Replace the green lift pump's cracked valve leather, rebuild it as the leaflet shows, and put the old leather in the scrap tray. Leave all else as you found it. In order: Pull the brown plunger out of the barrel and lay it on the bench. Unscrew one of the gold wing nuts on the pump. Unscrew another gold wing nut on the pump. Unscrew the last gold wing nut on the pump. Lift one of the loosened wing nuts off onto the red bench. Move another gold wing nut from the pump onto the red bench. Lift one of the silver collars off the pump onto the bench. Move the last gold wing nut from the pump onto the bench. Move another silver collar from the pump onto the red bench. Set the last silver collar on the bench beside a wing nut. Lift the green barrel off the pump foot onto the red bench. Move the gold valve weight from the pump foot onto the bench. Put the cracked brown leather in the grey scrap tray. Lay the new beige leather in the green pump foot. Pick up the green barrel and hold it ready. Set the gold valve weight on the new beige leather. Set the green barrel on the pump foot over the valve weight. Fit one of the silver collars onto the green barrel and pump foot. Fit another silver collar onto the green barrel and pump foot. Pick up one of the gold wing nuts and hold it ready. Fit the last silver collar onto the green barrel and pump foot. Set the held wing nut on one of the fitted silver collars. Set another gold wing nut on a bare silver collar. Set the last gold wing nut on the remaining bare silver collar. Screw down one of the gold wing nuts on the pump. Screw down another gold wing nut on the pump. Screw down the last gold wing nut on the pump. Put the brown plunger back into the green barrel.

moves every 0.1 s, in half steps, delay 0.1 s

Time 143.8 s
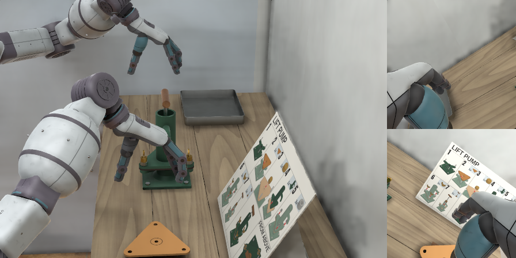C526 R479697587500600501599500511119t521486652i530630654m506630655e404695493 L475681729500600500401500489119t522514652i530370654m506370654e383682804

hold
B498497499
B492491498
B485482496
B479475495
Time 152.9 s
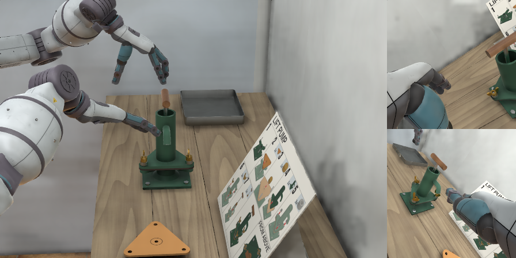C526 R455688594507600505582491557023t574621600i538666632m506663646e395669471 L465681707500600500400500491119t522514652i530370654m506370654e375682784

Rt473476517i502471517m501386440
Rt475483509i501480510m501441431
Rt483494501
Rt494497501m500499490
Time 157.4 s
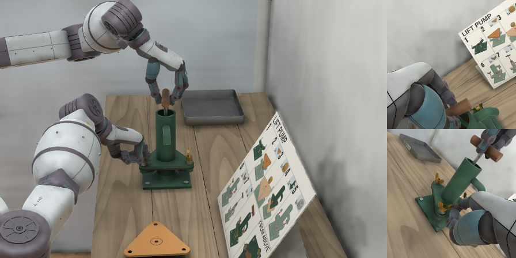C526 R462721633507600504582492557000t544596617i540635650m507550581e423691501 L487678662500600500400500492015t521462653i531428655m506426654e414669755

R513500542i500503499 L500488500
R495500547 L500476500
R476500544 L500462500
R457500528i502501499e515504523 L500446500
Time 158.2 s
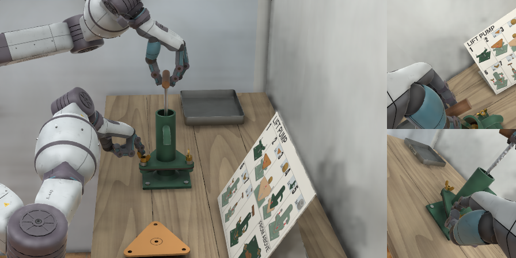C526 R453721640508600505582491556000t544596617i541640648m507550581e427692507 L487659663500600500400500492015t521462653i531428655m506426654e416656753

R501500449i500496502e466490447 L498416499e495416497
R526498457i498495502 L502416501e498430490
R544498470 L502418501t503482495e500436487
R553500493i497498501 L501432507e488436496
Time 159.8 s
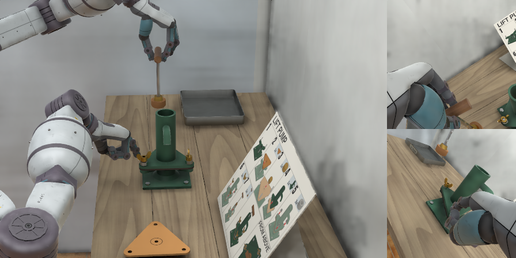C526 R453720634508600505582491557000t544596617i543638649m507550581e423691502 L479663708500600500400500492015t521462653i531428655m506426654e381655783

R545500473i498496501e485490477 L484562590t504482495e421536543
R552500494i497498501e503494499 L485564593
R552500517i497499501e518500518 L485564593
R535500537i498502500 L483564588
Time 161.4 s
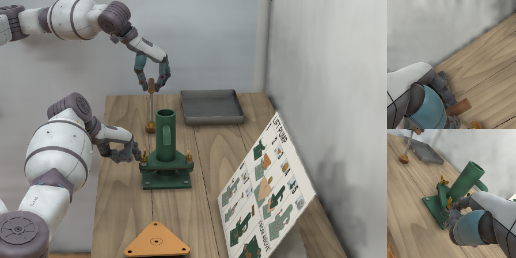C526 R458720631507600505582491557000t544596617i541635650m507550581e421690499 L472700741500600500400500491015t522462653i531428655m506426654e348665795

R548500520i498500500e519500521
R531500522
R514500512i500501500
Ri500501500
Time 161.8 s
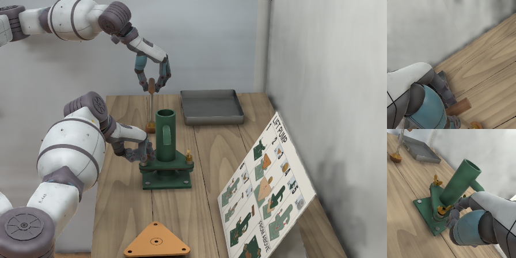C526 R464720634507600504582492557000t544596617i540635650m507550581e424690503 L472700741500600500400500491013t522461653i531429655m506426654e348665795

hold
R500498500 Lt502485496i499512496
R501500516 Lt501493498i499505498m500502499
R499500538 L500496500t500501500i500499500m500499500
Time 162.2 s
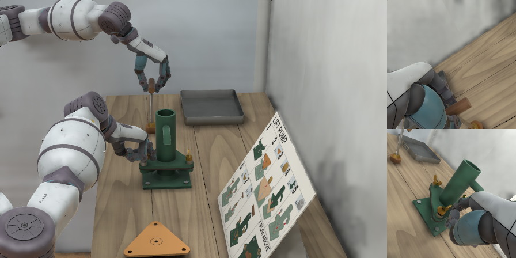C526 R464720635507600505582492557000t544596617i540636650m507550581e425690504 L472700741500600500400500491013t522462653i530429655m506426654e348665795

R487500545
R470500539 Li500499500m500499500
R462500523 Lt500501500m500499500
R465500507 Lt500502500i500498500m500498500
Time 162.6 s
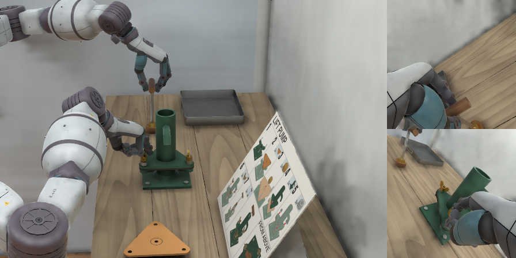C526 R459720643507600504582492557000t544596617i540636650m507550581e429692511 L472700741500600500400500491017t522464653i530427655m506425654e348665795

R473498496e498496495 L500492500t500505500i500494500m500494500
R481500493 L500484500t500509499i500486499m500491500
L500472496t500510500i500485499m500489500
R502500501 L499462488t500508500m500491500
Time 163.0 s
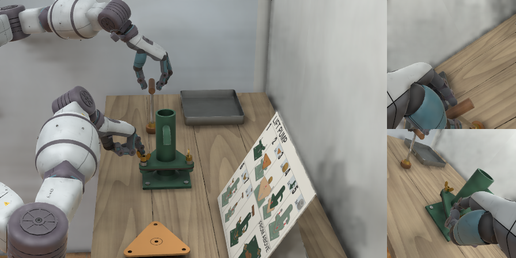C526 R455720642508600504582491557000t544596617i540636650m507550581e429692510 L472696741500600500400500491036t522472653i530415655m506416654e349665795

R510492503 L494464472t500504500
R515482505 L489472450t499500500i499499500e520490496
R517468502500498500500 L484490425m500499500
R517456493500494500500 L481508408500498500500t500499500
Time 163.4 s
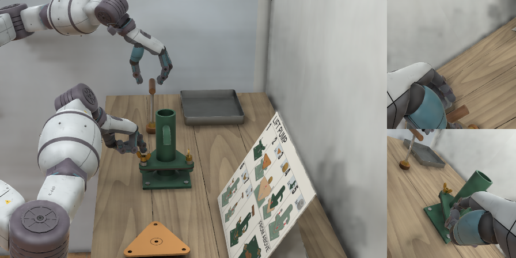C526 R458717643507600504582492557000t544596617i540636650m507550581e430690511 L470691731500600500400500491044t521475653i530410654m506410654e353664794

R518450473500486500500 L478526400
R518448455500480500500e475458447 L477534397500498500500
R519448438499474502500 L476538396
R522452428497468501500 L476540396
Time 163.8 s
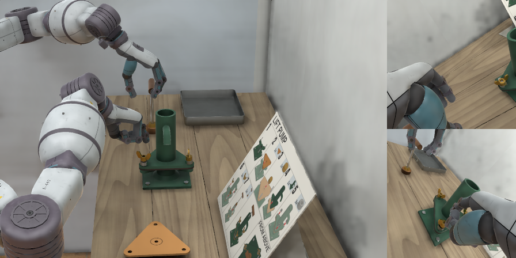C526 R461706635506600504573492568000t544596617i540636650m507550581e426682502 L466697710501600500401501490044t521474653i530410654m506410654e363667791

R535460430497464501500 L479538403499498502500e562516475
R549470437497464501500 L483534413e560514474
R566482448498464504500 L486526433e550512476
R577494458496464503500 L489522454
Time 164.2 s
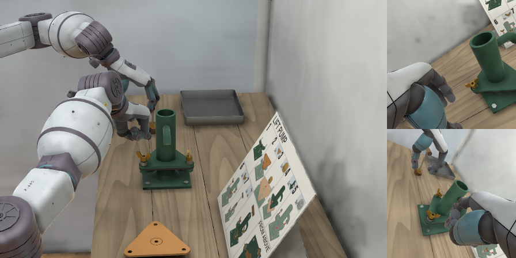C526 R473699620504600504550495586000t544596617i540636650m507550581e419678493 L461705691500600500401500488044t522474653i530410654m506410654e375670786

R562496475497474501500 L495510478
L498504490500500500500
R503500499500498500500 L498500499
hold
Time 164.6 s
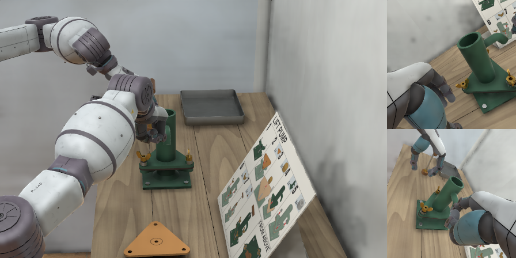C526 R478699618503600504543496590000t544596617i540636650m507550581e420678494 L461706689500600500401500488044t522474653i530410654m506410654e377671785

R501500498
R527502491498490499500
R563502480497476501500
R586504480496466503500
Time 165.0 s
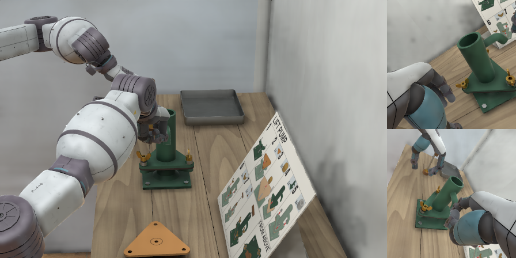C526 R484699616503600503536496593000t544596617i540636650m507550581e421679495 L461705689500600500401500488044t522474653i530410654m506410654e377671785

R588508490497464501500e541498552
R581516507497464501500
R577520525496464500500
R570526539496466500500
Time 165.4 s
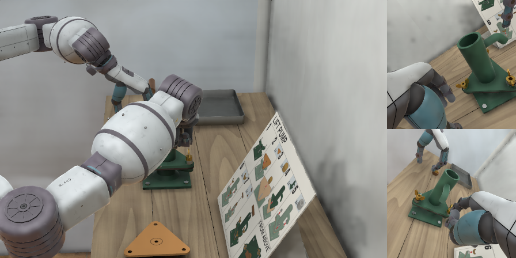C526 R501702617500600502510498600000t544596617i540636650m507550581e431680509 L461705689500600500401500488044t522474653i530410654m506410654e377671785

R563526545496470500500
R546524538497476501500
R531516527498484499500
R516508512499492497500
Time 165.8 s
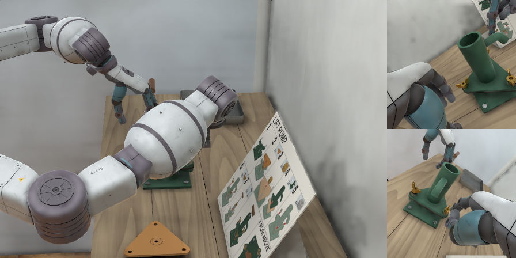C526 R512707625499600500491500600000t544596617i540636650m507550581e439681524 L461706689500600500401500488044t522474653i530410654m506410654e377671785

R504500504
hold
hold
hold
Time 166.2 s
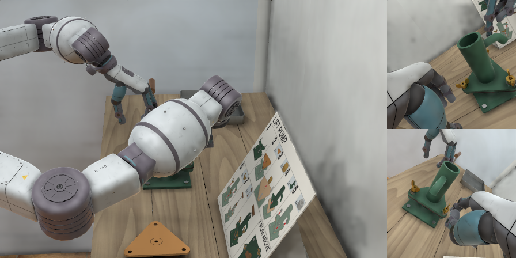C526 R512706625500600500490500600000t544596617i540636650m507550581e440680525 L461706689500600500401500488044t522474653i530410654m506410654e377671785

Lt510496501i501492501m500497501
Lt542475495i502469498m500480504
Lt562450478i505438485m500449502
Lt554429457i506431472m500417481
Lt517424445i506447469m501431475
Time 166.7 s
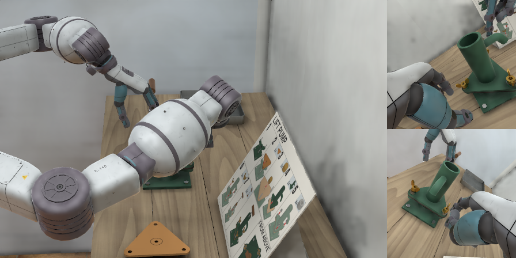C526 R512706625500600500490500600000t544596617i540636650m507550581e440681525 L461706689500600500401500488053t575442643i533364648m506374659e377671785

Lt487443457m501460477
Lt487471477i502489490m501487489
Lt490490493i501499499m500501500
Lt496505508i501512512m500536520
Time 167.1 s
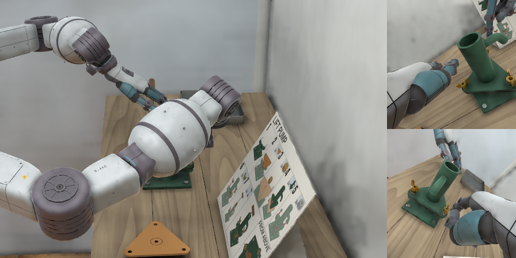C526 R512706625500600500490500600000t544596617i540636650m507550581e440681525 L461706689500600500401500488034t578375593i538324621m506318633e377671785

Lt489515518i502523520m500603512
Lt480524522i503529521m501625461
Lt472522515m501588428
Lt479515509i501514507m501531437
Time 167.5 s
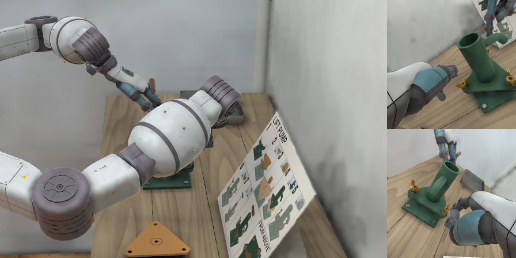C526 R512706625500600500490500600000t544596617i540636650m507550581e440681525 L461706689500600500401500488000t561392613i540350643m507440626e377671785

Lt489506502i499510505
Lt498504500m500500492
Lt500503500
R503504508 L497506492t500502500
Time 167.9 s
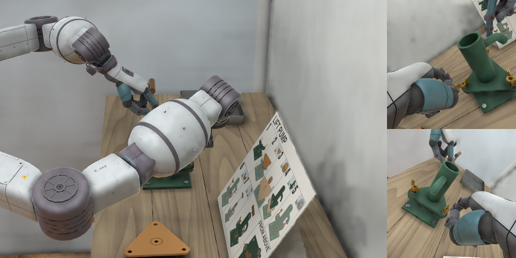C526 R512706625500600500490500600000t544596617i540636650m507550581e440681525 L461706689500600500401500488000t545402617i540363649m507450581e377671785

R507508521 L494516481t500501500
R510518538e515498532 L491532473t499500500
R514524552e519498543 L490544471
R512532548 L495546475
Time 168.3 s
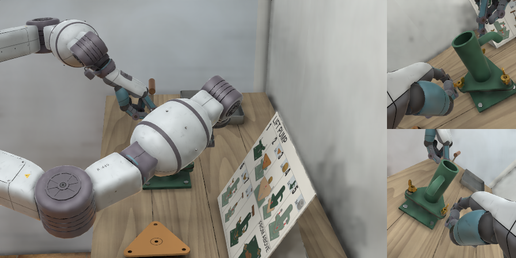C526 R513709631500600500490500600000t544596617i540636650m507550581e442681531 L460710685500600500401500488000t545404617i540364650m507450580e380674783

R507536535500500500500 L500542482
R502538519 L503530486
R498532513 L504518488
R496526509 L505508489
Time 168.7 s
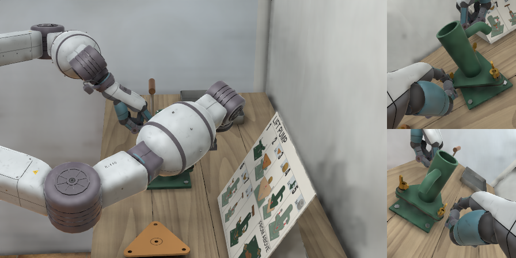C526 R515716637499600500490500600000t544596617i540636650m507550581e443684535 L460718681500600500401500488000t544404617i540364650m507450580e382678781

R496516509 L511502487
R493506510 L518500487
R487502513 L521500490
R483500512 L519500494
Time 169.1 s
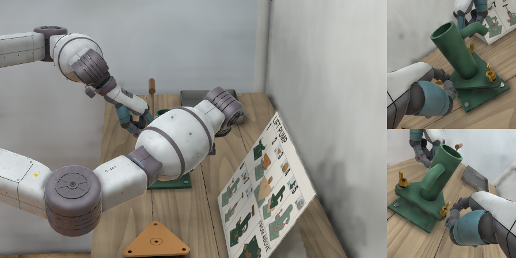C526 R513719639500600500490500600000t544596617i540636650m507550581e443686536 L462718679500600500401500488000t544404617i540364650m507450580e386679779

R480500508 L517500497e510494494
R481500506 L521500499i501497499
R482500505 L522500500i502497498
R481502502 L522500504i502496498
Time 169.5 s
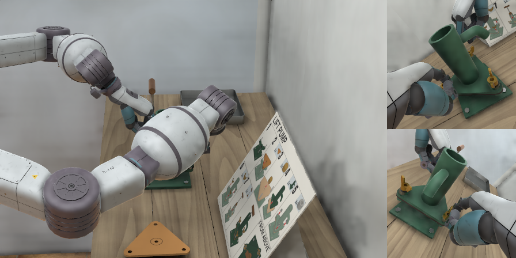C526 R510719641500600500491500600000t544596617i539636650m507550581e442686534 L466718678500600500401500488000t544404617i540366651m507450580e388678778

R479500498i502501499 L523500512
R477500493 L521500526i500497499
R477498488i503500500e492496476 L516500539i499497499
R479500474 L501498547500498500500
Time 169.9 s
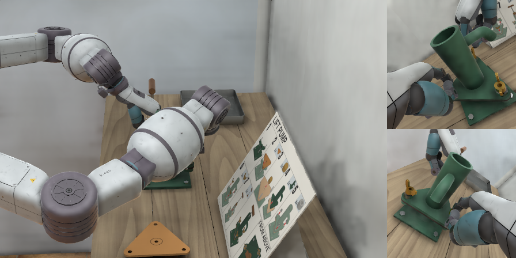C526 R505719640500600500491500600000t544596617i539637649m507550581e440687530 L470718682500600500401500489000t544404617i542364649m507450580e386678779

R484498461i502498501 L482498545i498498500
R500500451500498500500 L464500531i497500500
R520498454i500496501 L453500514
R542500469 L451500491i498503501e484490510
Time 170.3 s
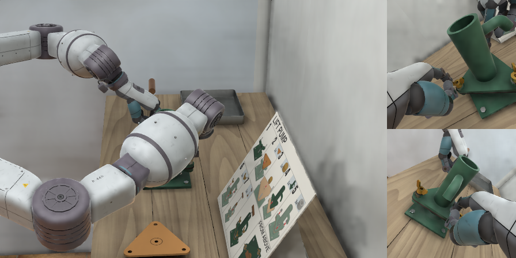C526 R504719633500600500490500599000t544596617i542638649m507550581e438687524 L466718689500600500401500488000t544404617i540360648m507450580e377677784

R552500490i498497501 L458500472i499504502
R549500513 L478500458i500505502
R539500533i497499501e522484546 L498500450i501504502
R520502546 L519500453i502503501
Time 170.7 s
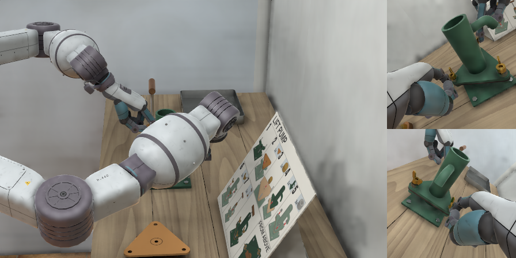C526 R514719633500600500489500599000t544596617i541633650m507550581e441685532 L459718682500600500401500487000t544404617i537364650m507450580e381677782

R499500551 L537500462i503502501
R476500544i499503499 L546500483i503500500
R460500531 L549500504i503498499
R451500509i500505498 L540500527
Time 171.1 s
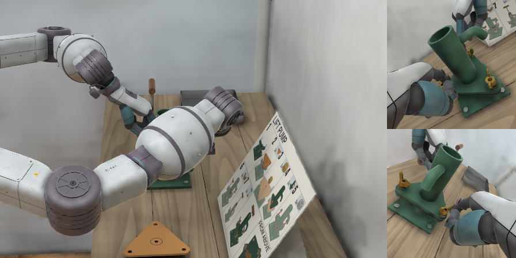C526 R512719641500600500490500599000t544596617i538632651m507550581e443686535 L467718678499600500401499488000t544404617i540368651m507450580e389678777

R450498489i502505498 L527500545i501496498
R462496468e481502453 L504498551i500495498e460486527
R478498454e481498453 L483498547i499495498
R503500450i502499501 L465498534i498497499
